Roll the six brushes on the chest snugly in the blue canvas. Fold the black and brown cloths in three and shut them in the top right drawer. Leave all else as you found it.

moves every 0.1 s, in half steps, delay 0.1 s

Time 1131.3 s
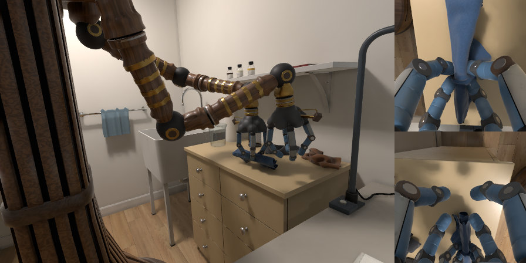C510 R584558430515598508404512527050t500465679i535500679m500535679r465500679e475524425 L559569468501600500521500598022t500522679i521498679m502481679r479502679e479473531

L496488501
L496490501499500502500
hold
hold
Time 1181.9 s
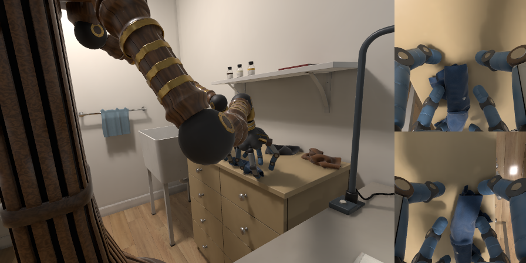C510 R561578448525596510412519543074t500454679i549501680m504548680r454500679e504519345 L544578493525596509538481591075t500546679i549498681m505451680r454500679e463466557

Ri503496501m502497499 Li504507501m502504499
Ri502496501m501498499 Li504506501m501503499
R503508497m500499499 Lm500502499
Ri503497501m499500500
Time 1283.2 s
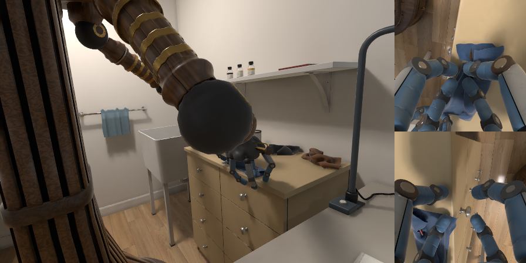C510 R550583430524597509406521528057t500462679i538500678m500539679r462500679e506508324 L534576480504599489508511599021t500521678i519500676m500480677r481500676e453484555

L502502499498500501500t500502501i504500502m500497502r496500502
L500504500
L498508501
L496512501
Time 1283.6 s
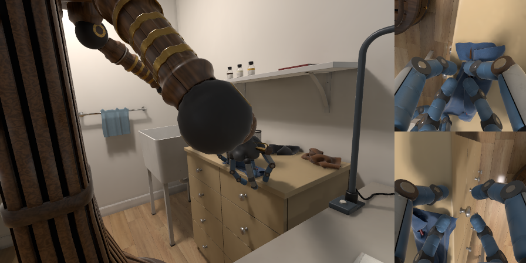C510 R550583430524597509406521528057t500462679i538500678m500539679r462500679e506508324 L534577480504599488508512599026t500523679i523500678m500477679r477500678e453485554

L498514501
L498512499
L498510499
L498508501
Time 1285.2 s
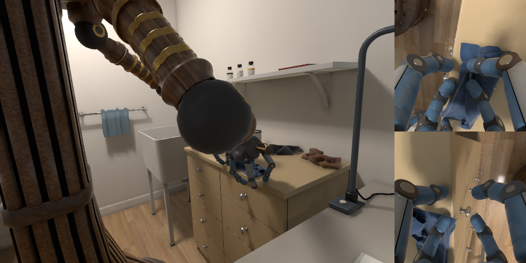C510 R550583430524597509406521528057t500462679i538500678m500539679r462500679e506508324 L533580480503599489508511599037t500529678i527500679m500473679r471500678e453486553

Lt500496498i492500496m500509496r507500497
L497508503498500499500t500490496i485500493m500515493r514500494
Lm500513493
L494502500t500499500i498500499m500501499r503500499
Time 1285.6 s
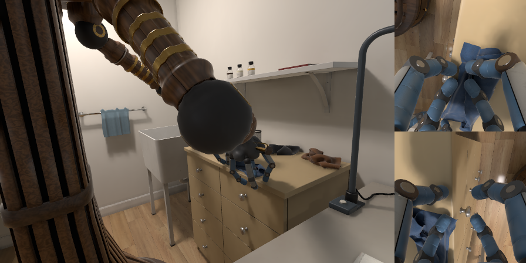C510 R550583430524597509406521528057t500462679i538500678m500539679r462500679e506508324 L533581480504599488508511599015t500520675i515500673m500485673r482500673e452486553

L494500500t500508503i512500504m500488504r490500504
L494500500t500512505i517500507m500482507r485500506
Rr497503501 L494500500t500512504i514500505
L495502503t500511504r490500503
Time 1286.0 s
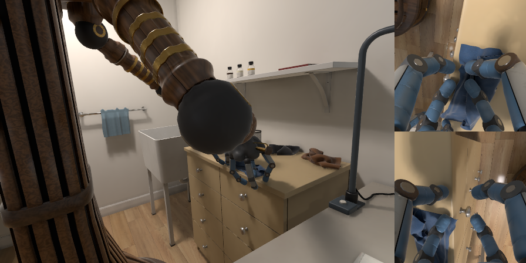C510 R550583430524597509406521528057t500462679i538500678m500539679r461500679e506508324 L532580480504599488508512599036t500526677i529500678m500471678r474500677e451486554

Lt500510504r491500504
Lt500509503r491500503
Lt500509504r491501504
Lt500510503i502500500m500497500r488501503
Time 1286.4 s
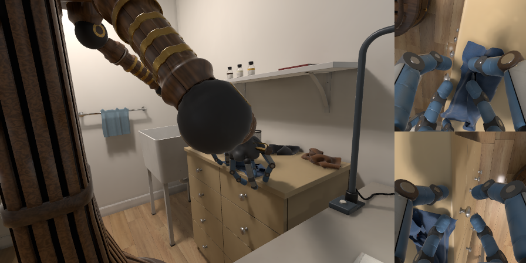C510 R550583430524597509406521528057t500462679i538500678m500539679r461500679e506508324 L532580480504599488508511599044t500533679i532500679m500469679r471500677e451486554

L496506501t500511502i504500500m500496500r486501503
L494508500r486500503
Rr498503502 L494506500499500502500r489500503
L494506500t500504501
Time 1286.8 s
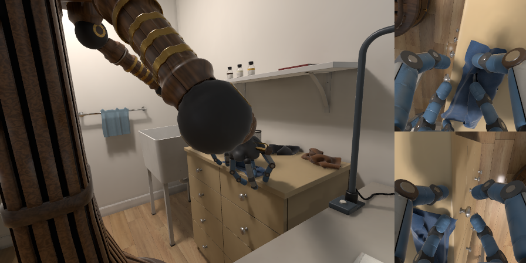C510 R550583430524597509406521528057t500462679i538500678m500539679r462500679e506508324 L531580480504599489508511599056t500540680i535500679m500465679r461501679e451486554

L494506500t500502500i499500499m500502499r495499501e504496499
Lt500494498i492500497m500508497r507499498
Lt500488496i486500494m500515494r515499494
Lt500483494i479500491m500521491r523500491
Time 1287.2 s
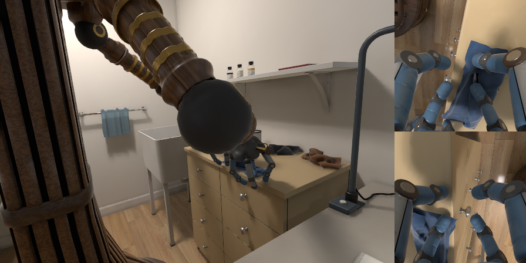C510 R550583430524597509406521528057t500462679i538500678m500539679r462500679e506508324 L531581480504599488508511599037t500532677i526500675m500475675r470500675e451486554

Lt500486494i483500492m500517492r519500492
Lt500493498i491500497m500509497r510500497
Lt500512505i520500508m500479508r484500508
Lt500514506m500477509r481500509
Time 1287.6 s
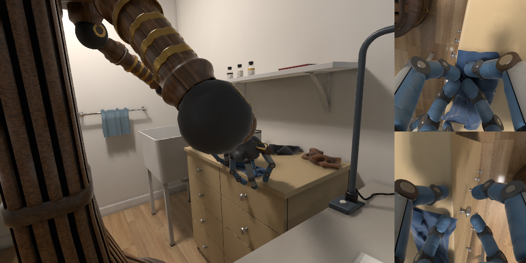C510 R550583430524597509406521528057t500462679i538500678m500539679r462500679e506508324 L531581480503599488508512599022t500525674i517500672m500483672r480500672e451486554

hold
L498494501r490500503
L498488501502500501500t500502501r492500503
L499480502r493500502
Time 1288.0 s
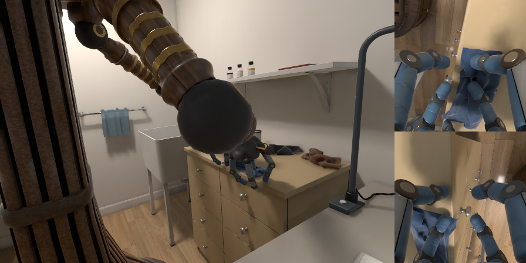C510 R550583430524597509406521528057t500462679i538500678m500539679r462500679e506508324 L531579480503599489508511599052t500536679i535500678m500465678r464500679e452485554

L498476499501500502500r499500500
L498480501504502499500
L495488503506504493500r502500499
L494492507507504492500
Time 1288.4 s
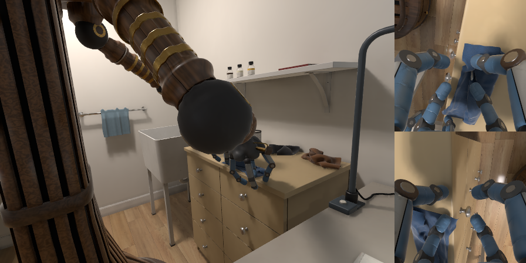C510 R550583430524597509406521528057t500462679i538500678m500539679r462500679e506508324 L531575481505600492510507599052t500536679i536500678m500464679r463500679e452483555

L494492513507504492500r501500500
L494494519507506492500
L491496522507506490500
L489498524507504490500
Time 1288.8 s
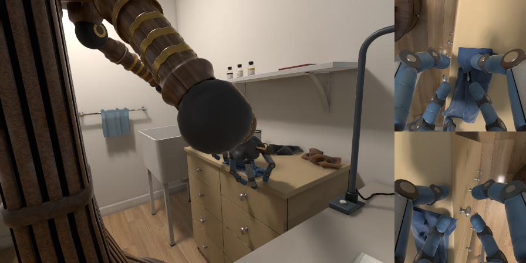C510 R550583430524597509406521528057t500462679i538500678m500539679r462500679e506508324 L530574485511599497514502599052t500536679i536500678m500464679r464500679e450482559

L491498524507504492500
L491498522506504493500
L492498519506502495500
hold
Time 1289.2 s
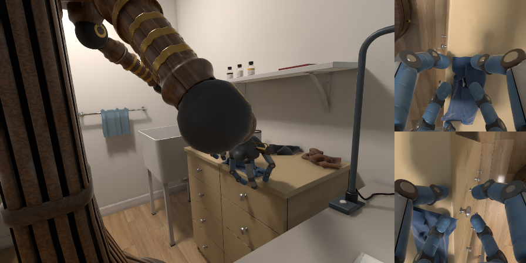C510 R550583430524597509406521528057t500462679i538500678m500539679r462500679e506508324 L528574489516599501516496599052t500536679i536500678m500464679r464500679e447481562

hold
Rr497503501
hold
hold
L498498501
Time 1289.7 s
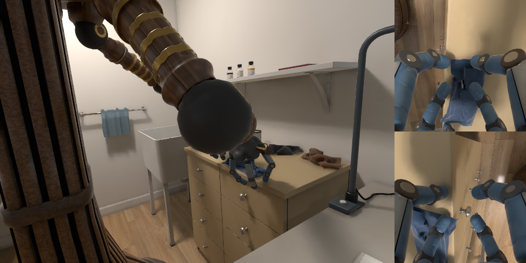C510 R550583430524597509406521528057t500462679i538500678m500539679r462500679e506508324 L528574490516599501516496599052t500536679i536500678m500464679r464500679e447481562

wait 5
Rr498503502
hold
hold
hold
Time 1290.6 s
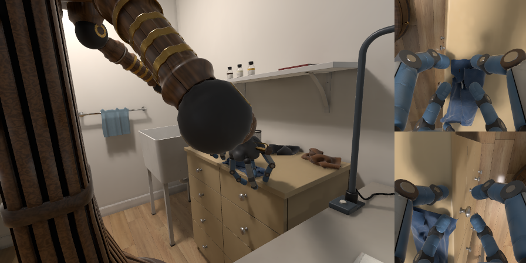C510 R550583430524597509406521528057t500462679i538500678m500539679r462500679e506508324 L528574490516599501516496599052t500536679i536500678m500464679r464500679e446480562

hold
hold
hold
hold
hold
hold
hold
hold
hold
hold
Rr497503502
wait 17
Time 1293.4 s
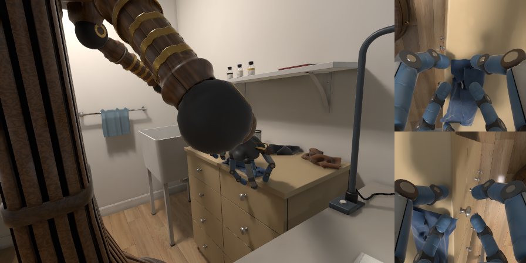C510 R550583430524597509406521528057t500462679i538500678m500539679r462500679e506508324 L528574490516599501516496599052t500536679i536500678m500464679r464500679e446480562

hold
Rr497503501
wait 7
R498498499t500501500m500498500r498502502 L496502501502500499500
R498488499t500507500i494500501m500492500r505501501 L491504502506502495500
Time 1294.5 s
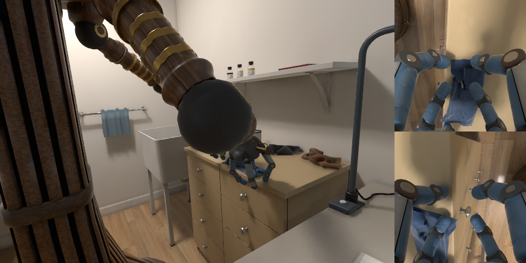C510 R550582430524597508406521528056t500462679i538500679m500538679r460501680e506507324 L528575490517598503516495599052t500536679i536500678m500464679r464500679e446481562

R498476501t500512500i489500501m500487500r512500500 L487504500509502492500
R498468499t500512500i488500500m500487500r515499499 L485504502509502490500
R498470499t500512500i486500499m500486499r514499499e507498504 L483508501512504489500
R498478501499498502500t500509500i490500499m500494499r510499499e506500508 L482510499514504489500e505500497
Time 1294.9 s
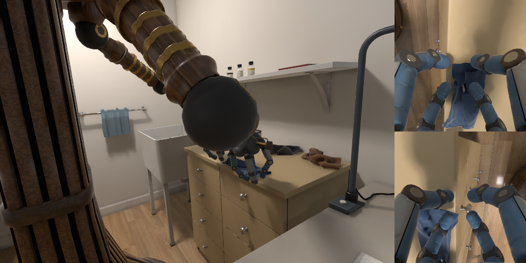C510 R550576430523597508406521527025t500477679i524500679m500522679r476500679e508506324 L525576490524597510518486597052t500536679i536500678m500464679r464500679e445481562

R496486505498496506500t500504498i493500497m500493497r506499497 L482510499514502489500
R499492510498494508500t500502500i498500500m500497500r502500500 L483508501514502489500
R499494516498492508500t500501500i499500500m500499500r501500500 L480510503514502489500
R496496522498492508500t500506498i493500497m500494497r507500497 L481508501514504489500
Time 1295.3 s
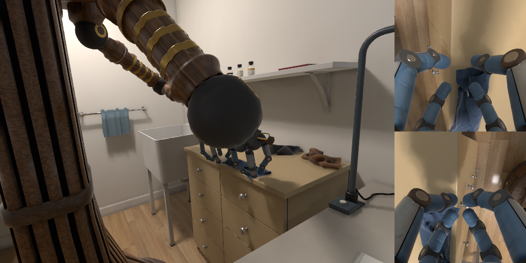C510 R550575433518598507404516522018t500481679i520500678m500519678r480500678e511506326 L522578491532593519518475595052t500536679i536500678m500464679r464500679e445482561

R496494528498494508500t500502500i499500500m500499500r501500500 L481508501514504489500
R494494534498494508500t500501500i499500500m500499500r501500500 L483508501511502491500
R495496538498494508500t500503499i495500498m500495498r505500498 L487506500509502492500
R495496544498492508500t500499500i502500501m500502501r499500501 L490504499508502494500
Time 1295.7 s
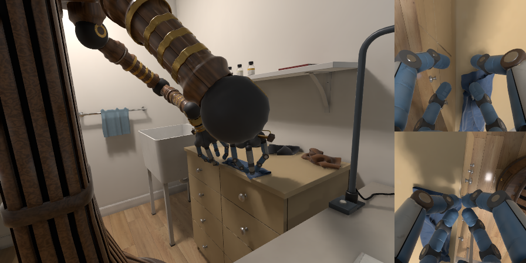C510 R549574439512599506402511518013t500484678i516500677m500516677r483500677e516506333 L520579491538589525518467592052t500536679i536500678m500464679r464500679e445484560

R496496551498492508500t500503498i496500498m500496498r504500498 L492506500
R494496555498494508500t500498501i503500502m500502502r498500502 L496508501
R493498558498494508500t500501499i498500499m500498499r502500499e525506566 L499510502
R492498562498494508500t500505498i493500496m500493496r507500496 L498514499
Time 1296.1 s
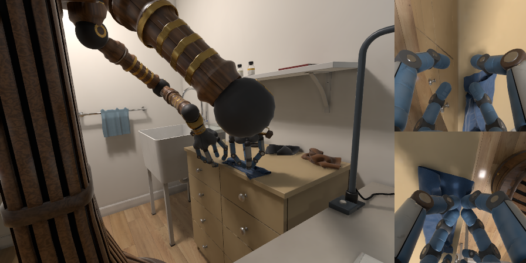C510 R548574453504600504401504512010t500485677i515500677m500515677r485500677e522507346 L519582491539588526518464592052t500536679i536500678m500464679r464500679e446485559

R494498563498494506500t500510494i485500491m500485491r515500491 L498514499
R494498563498494506500t500509496i488500493m500488493r512500493 L498514499
R494498557500494506500t500504498i494500497m500493497r506500497 L498512501
R494498548501494504500t500497502i503500502m500503502r497500502 L498508501
